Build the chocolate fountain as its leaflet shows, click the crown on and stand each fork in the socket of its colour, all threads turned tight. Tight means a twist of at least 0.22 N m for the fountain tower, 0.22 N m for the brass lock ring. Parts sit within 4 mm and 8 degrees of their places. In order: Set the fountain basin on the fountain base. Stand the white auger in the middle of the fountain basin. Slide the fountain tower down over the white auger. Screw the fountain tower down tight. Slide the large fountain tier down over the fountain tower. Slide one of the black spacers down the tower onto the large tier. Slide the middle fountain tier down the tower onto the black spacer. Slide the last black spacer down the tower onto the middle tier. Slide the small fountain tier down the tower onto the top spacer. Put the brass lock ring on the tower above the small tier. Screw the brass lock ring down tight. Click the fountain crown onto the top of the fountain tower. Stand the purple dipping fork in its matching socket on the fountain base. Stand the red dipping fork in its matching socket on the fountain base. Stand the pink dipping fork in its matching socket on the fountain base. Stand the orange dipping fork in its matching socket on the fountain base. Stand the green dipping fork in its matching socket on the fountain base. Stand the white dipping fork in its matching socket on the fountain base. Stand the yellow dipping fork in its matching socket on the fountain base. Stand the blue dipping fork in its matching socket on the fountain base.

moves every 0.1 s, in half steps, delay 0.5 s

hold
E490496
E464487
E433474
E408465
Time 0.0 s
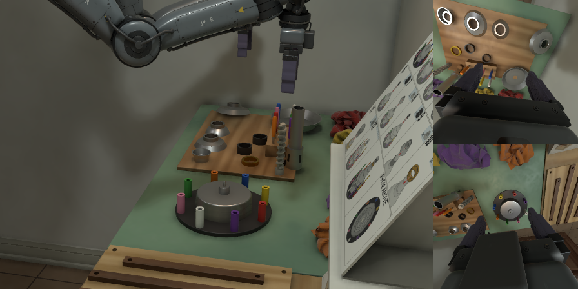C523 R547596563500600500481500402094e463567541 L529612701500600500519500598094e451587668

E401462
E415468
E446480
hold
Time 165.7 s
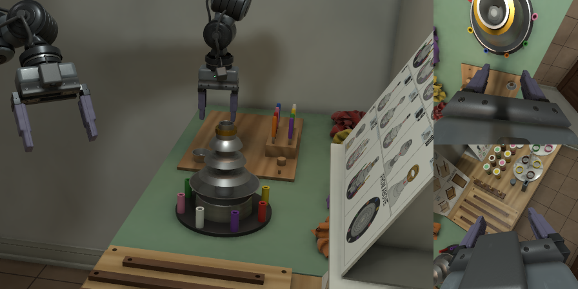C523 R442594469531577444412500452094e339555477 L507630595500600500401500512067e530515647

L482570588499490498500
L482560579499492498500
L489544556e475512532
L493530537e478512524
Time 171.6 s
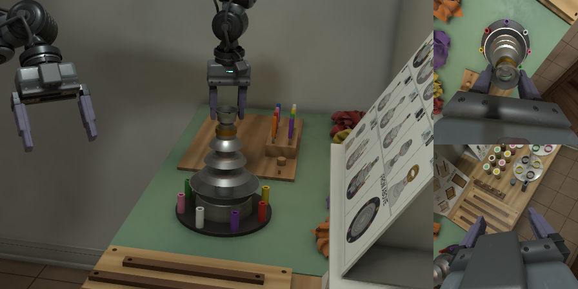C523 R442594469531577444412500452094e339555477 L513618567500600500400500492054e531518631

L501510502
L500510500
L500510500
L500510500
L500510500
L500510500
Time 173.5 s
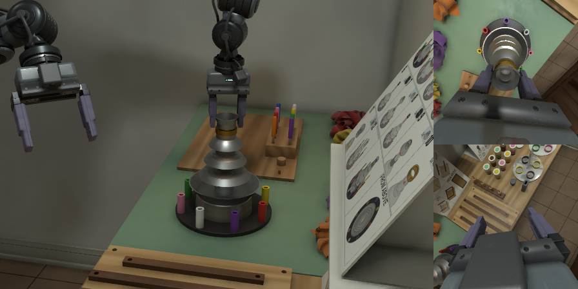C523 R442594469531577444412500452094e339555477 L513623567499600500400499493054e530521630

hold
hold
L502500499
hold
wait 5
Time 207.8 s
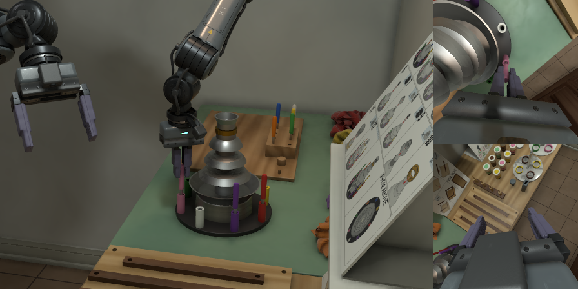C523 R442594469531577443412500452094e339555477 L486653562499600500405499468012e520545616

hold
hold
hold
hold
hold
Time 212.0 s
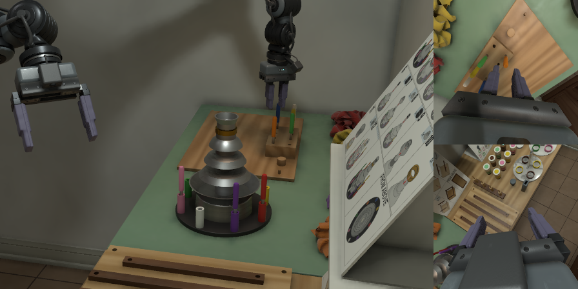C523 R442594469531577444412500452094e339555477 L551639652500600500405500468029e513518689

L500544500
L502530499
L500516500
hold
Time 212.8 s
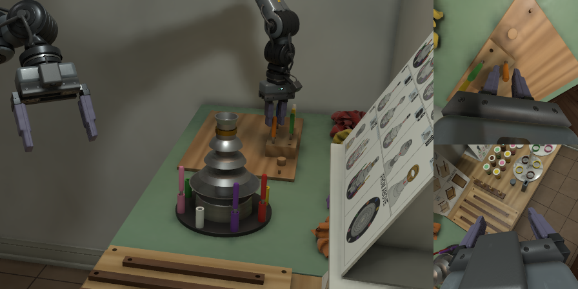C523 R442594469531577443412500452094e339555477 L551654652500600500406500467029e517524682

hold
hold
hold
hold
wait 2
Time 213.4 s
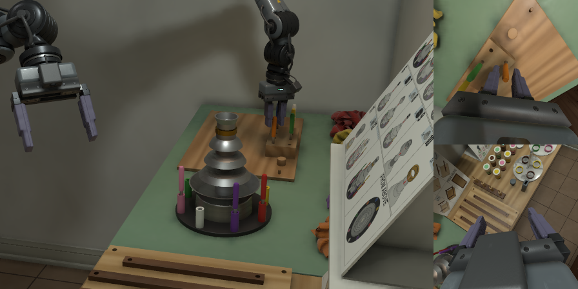C523 R442594469531577444412500452094e339555477 L551654652500600500406500467019e517525682

hold
L500482500
L500462500
L501448502
L499446498
L493454490500498500500
L483464479500494500500
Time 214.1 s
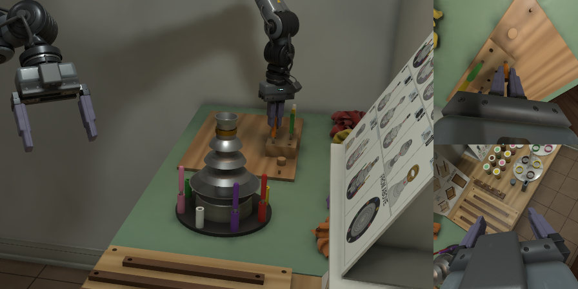C523 R442594469531577444412500452094e339555477 L551653652500600500406500467012e517524682

L467472458500486500500
L452478436500476500500
L439482418501468502500
L430486409501462502500e524504467
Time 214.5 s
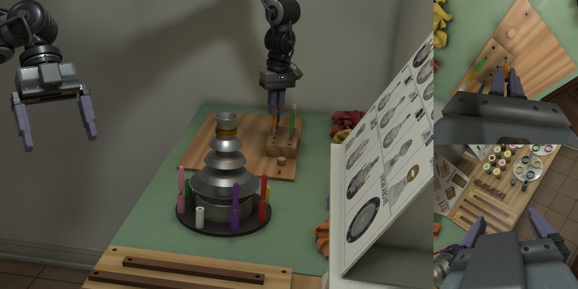C523 R442594469531577444412500452094e339555477 L551642651500600500406501467012e514518688

L429490405500456500500e530506455
L429494405500454500500
L427498406498454501500
L426500405498456501500
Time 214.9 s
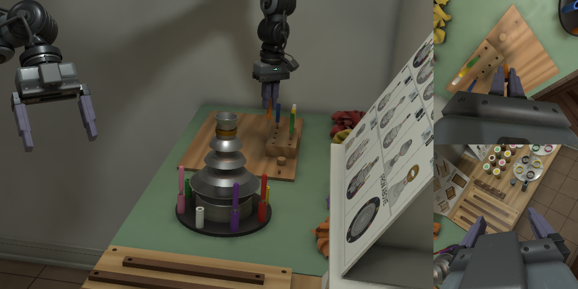C523 R442594469531577444412500452094e339555477 L542636640501600500412501453012e514518687

L428504408501462502500
L435508414501470502500
L447514430500480500500e518526425
L461518450500488500500e511522444
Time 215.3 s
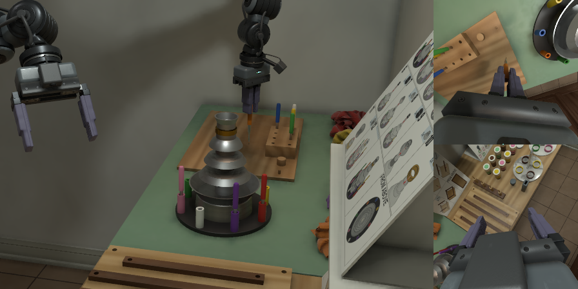C523 R442594469531577443412500452094e339555477 L526634619500600501432501427012e521521676

L478520473e503518465
L493522490
L499514498
hold
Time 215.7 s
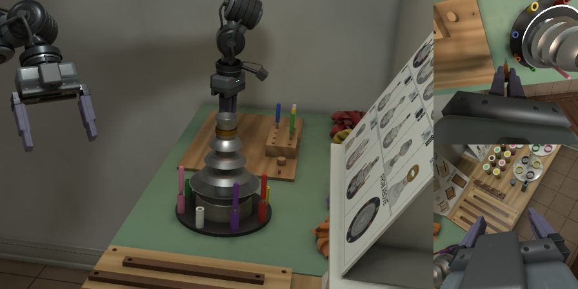C523 R442594469531577443412500452094e339555477 L511635599500600500453500412012e526528658

hold
hold
hold
L500502500
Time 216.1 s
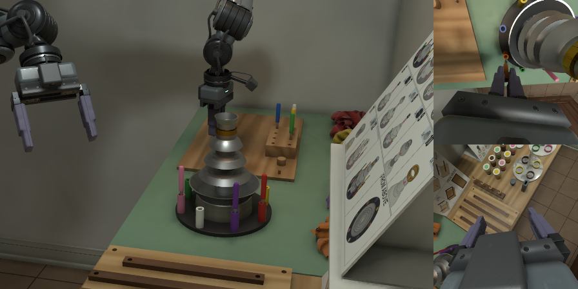C523 R442594469531577443412500452094e339555477 L507640594500600501456500410012e527531653

L500506500
L500510500
L500510500
L500510500
L500512500
L500508500
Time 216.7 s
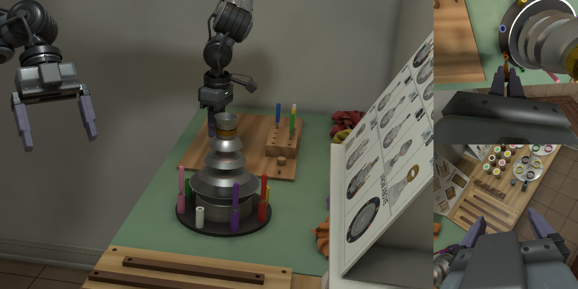C523 R442594469531577444412500452094e339555477 L507640594500600500456500410012e527531653

L500504500
L500500500
hold
hold
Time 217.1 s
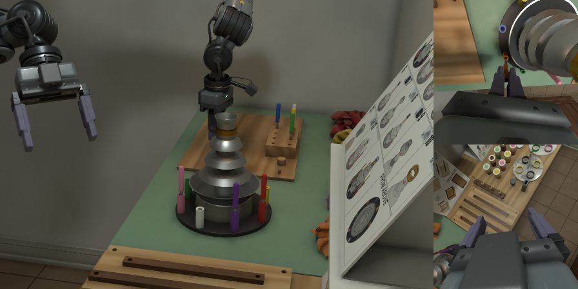C523 R442594469531577444412500452094e339555477 L507643594500600500456500410012e526533653

L500516500
L500532500
L500538500
L500538500
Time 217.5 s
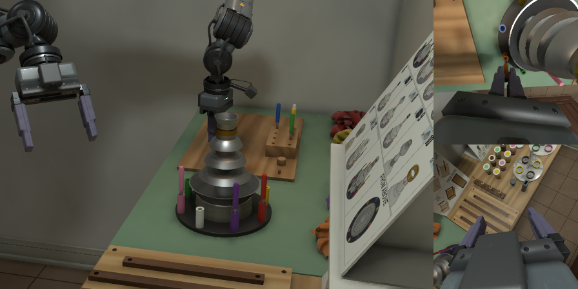C523 R442594469531577444412500452094e339555477 L507644594500600500456500410012e526533653

L500530500
L500518500
L500508500
hold
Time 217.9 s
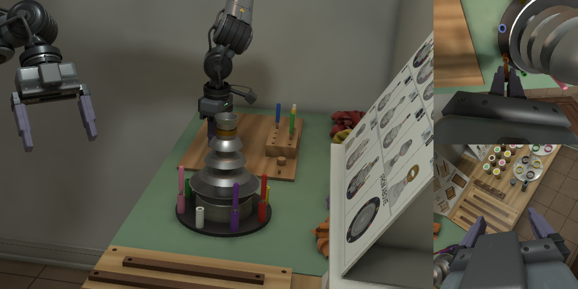C523 R442594469531577443412500452094e339555477 L507649594500600501456500410012e525536651

L500500500
hold
L500500500500498500517
hold
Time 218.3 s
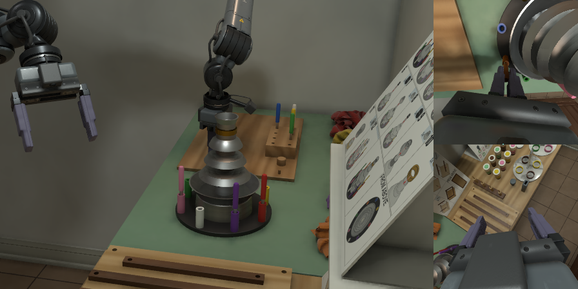C523 R442594469531577443412500452094e339555477 L507654594500600500456500410012e524539650

hold
hold
hold
hold
hold
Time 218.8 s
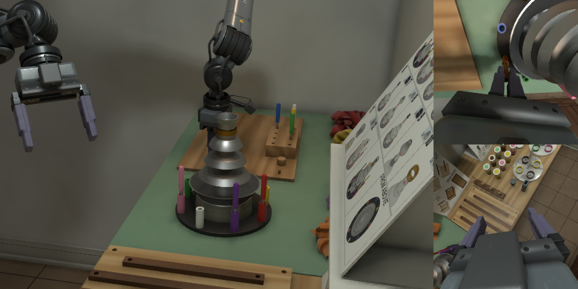C523 R442594469531577444412500452094e339555477 L507654594500600500457500410012e524539650

hold
hold
hold
hold
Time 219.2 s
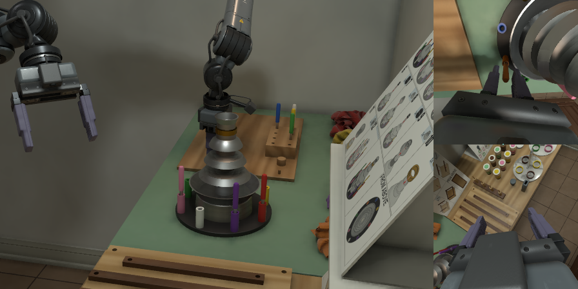C523 R442594469531577444412500452094e339555477 L507654594500600500457500410029e524539650

hold
hold
L500480500
L501460502
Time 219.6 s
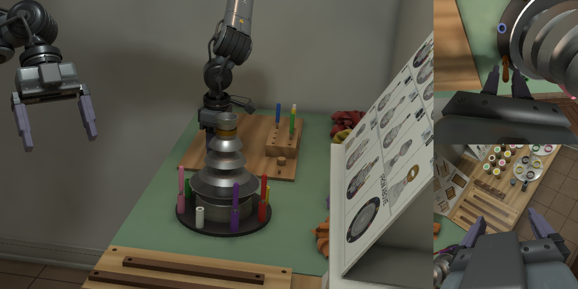C523 R442594469531577444412500452094e339555477 L507654594500600500457500410029e524539650

L504456505500498500500
L509462509500494500500
L527468529500484500500e502470537
L547474553500470500500
L563482572500454500500
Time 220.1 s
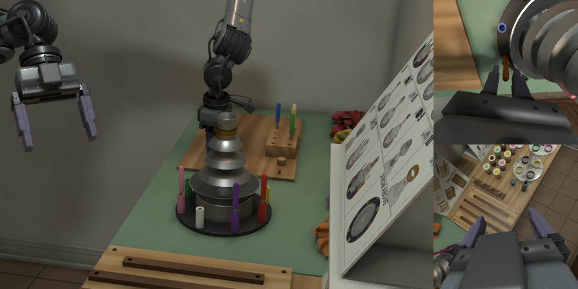C523 R442594469531577444412500452094e339555477 L507651594500600500457500410029e525537652

L573488583500442500500
L575492584500436500500
L571496579500434500500
L567498577500434500500
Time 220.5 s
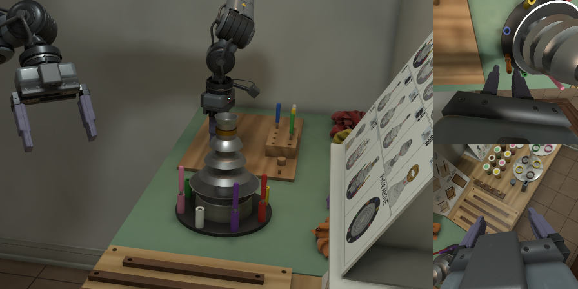C523 R442594468531577443412500452094e339555477 L510643597500600500462500407029e526532657

L567498577500434500500e481480540
L570498578500434500500
L573498578500434500500
L573500585500436500500
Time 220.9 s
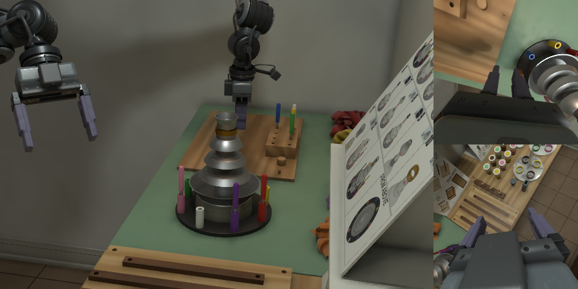C523 R442594469531577444412500452094e339555477 L527640617500600500510500401029e519526677

L579500587500438500500
L575500584502448499500
L566500573502462499500
L550500554500478500500
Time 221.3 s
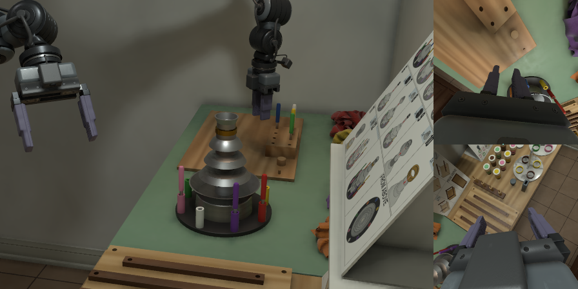C523 R442594469531577444412500452094e339555477 L541640632500600500553500415029e516523684

L532500536
L515502517
hold
hold
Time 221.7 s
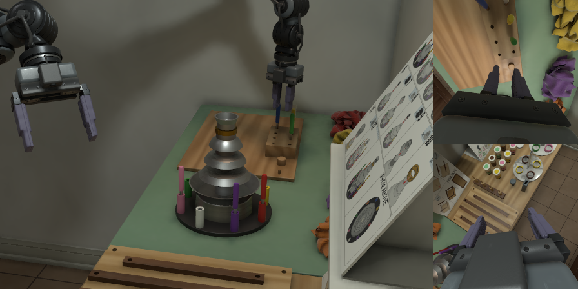C523 R442594469531577444412500452094e339555477 L559640653500600500587500451029e514523687

hold
hold
L497518499
L496538497
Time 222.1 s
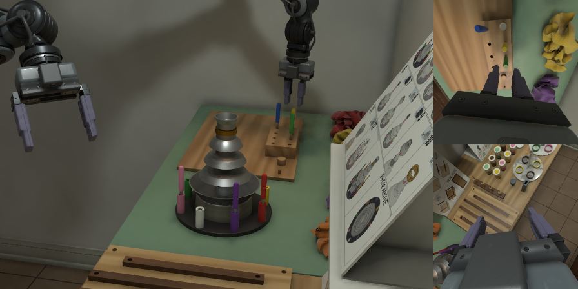C523 R442594469531577444412500452094e339555477 L565640660500600500590500457029e514524686

L496550497
L499552498499500498500e510522475
L500542500
L500528500
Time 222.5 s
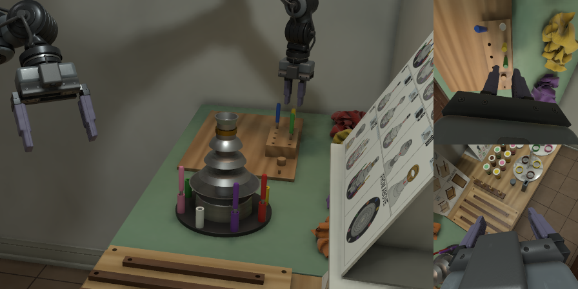C523 R442594469531577444412500452094e339555477 L565641660500600500590500457029e514524686

L501516502
hold
hold
L500500500500500500471
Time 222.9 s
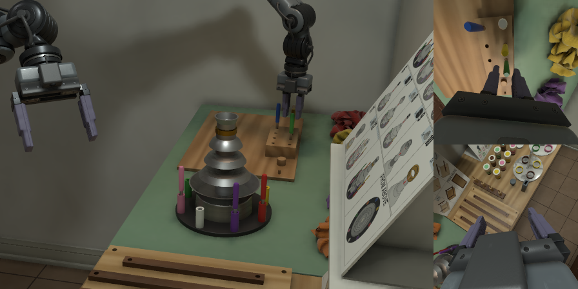C523 R442594469531577443412500452094e339555477 L565651659500600500590500457029e516528682

hold
hold
hold
hold
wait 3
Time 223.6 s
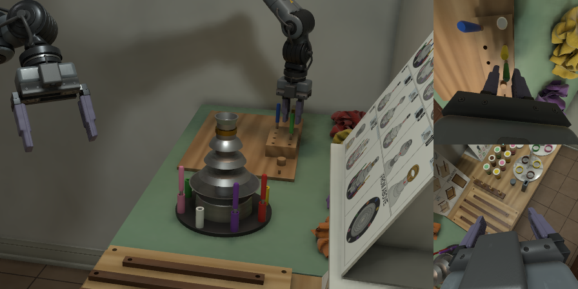C523 R442594469531577444412500452094e339555477 L565654659500600500590500457029e517531680

hold
hold
L500478500
L500456500
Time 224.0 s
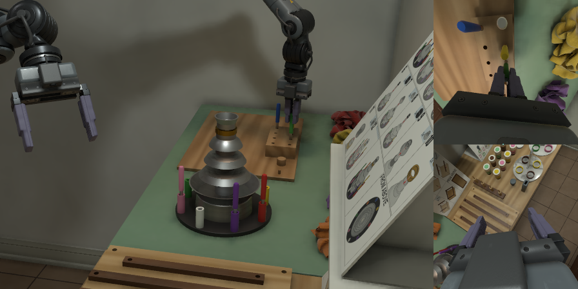C523 R442594469531577444412500452094e339555477 L565654659500600500590500457012e516531680

L501446502
L497446499
L486454493
L465468488
L436478473
L414480459
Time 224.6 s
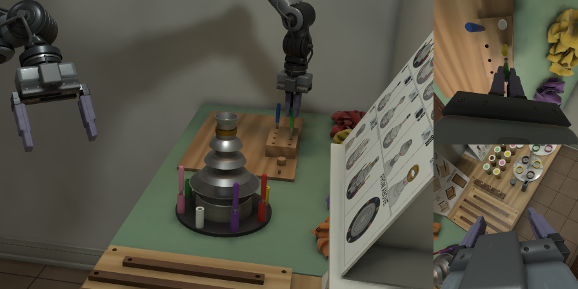C523 R442594469531577444412500452094e339555477 L565646660501600500590499457012e515526684

L399484446
L393488433
L395492424
L400494419e515504484
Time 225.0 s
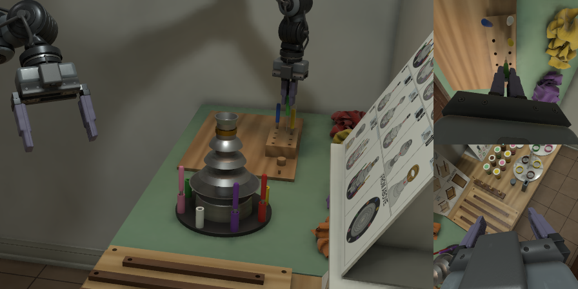C523 R442594469531577444412500452094e339555477 L559639657501600500590499457012e513522689

L404496415e525514468
L411496410e531526454
L413498404e539534437
L418500402e545538417
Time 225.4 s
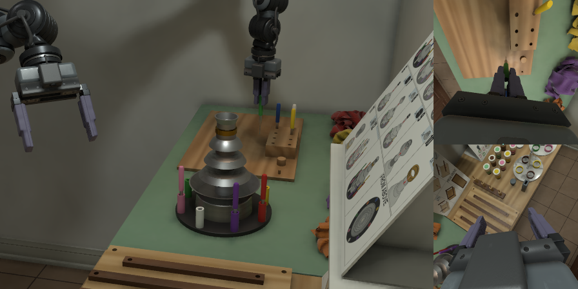C523 R442594469531577444412500452094e339555477 L534635642501600500590499457012e508520695

L423502399
L428502395
L433506392501500502500
L441510395
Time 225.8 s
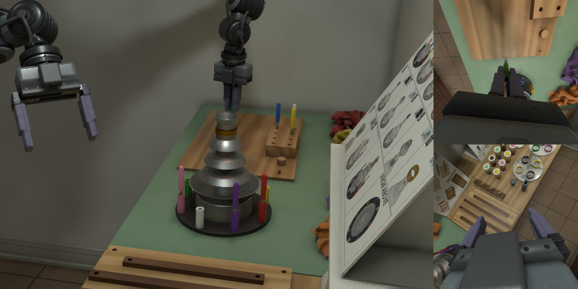C523 R442594469531577443412500452094e339555477 L513634622501600500590499457012e515525685

L457512410e510532391
L470516432
L485518463
L495520485
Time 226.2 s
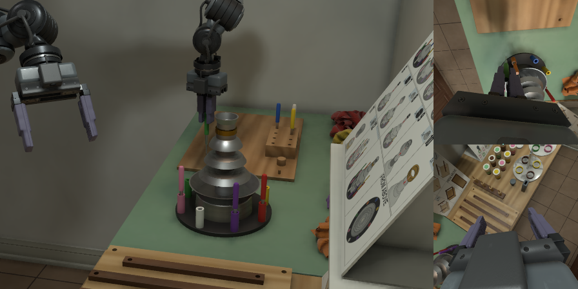C523 R442594469530577443412500452094e339555477 L497635598500600500590500457012e523536660

hold
L500504500
hold
hold
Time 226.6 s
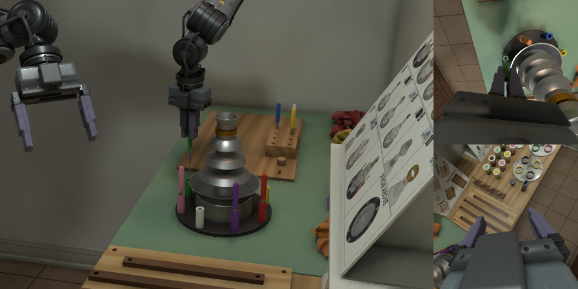C523 R442594468531577443412500452094e339555477 L490638583500600500590500457012e524542642

hold
L499502498
L499506498
L499508498
L501510497
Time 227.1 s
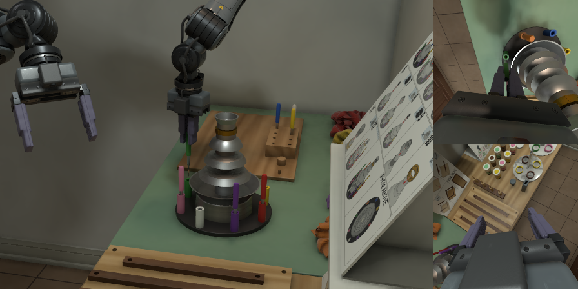C523 R442594469531577444412500452094e339555477 L490640582500600500590500457012e524543641

L501510497
L500510500
L498508501
L500504500
L500502500
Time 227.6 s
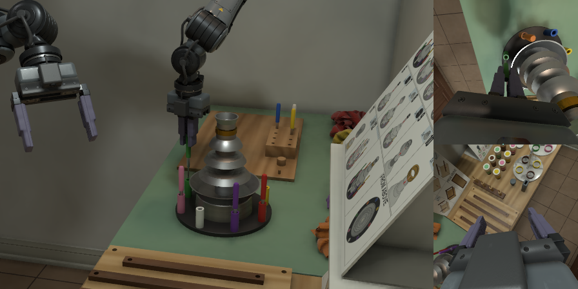C523 R442594469531577444412500452094e339555477 L490642582500600500590500457012e523543641

hold
hold
L500514500
L500530500
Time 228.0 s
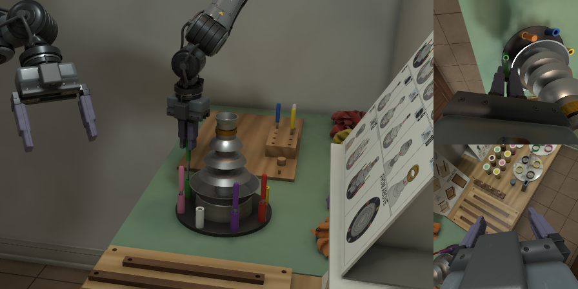C523 R442594469531577444412500452094e339555477 L490644582500600500590500457012e523545641

L500538500
L500538500
L500530500
L500518500
L500508500
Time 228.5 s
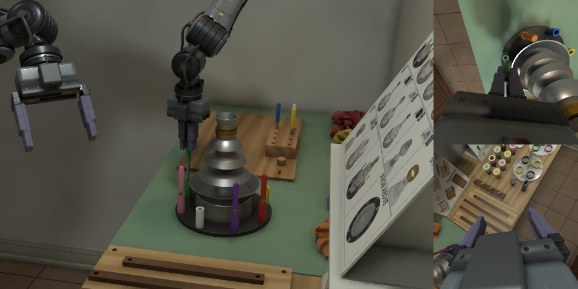C523 R442594469531577444412500452094e339555477 L490646582500600500590500457012e522546641

hold
hold
L500500500500500500517
hold
